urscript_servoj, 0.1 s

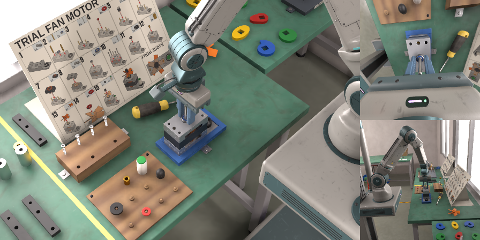R joints 0 35 41 124 -40 35 -20, 402 228 110, 0 0 -100, 100 -1 0, 21. Torso joints 557. Base. Camera -168 802 1117, 45 -43 -78, -69 -72 0
servoj([0.0031, 0.6084, 0.7108, 2.1621, -0.7009, 0.6108, -0.3424])
rq_move(207)
set_torso([0.557])
set_base([0.000, 0.000, 0.0000])

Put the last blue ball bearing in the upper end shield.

servoj([-0.0023, 0.6115, 0.7032, 2.1663, -0.7083, 0.6021, -0.3369])
rq_move(255)
set_base([0.000, 0.000, -0.0003])
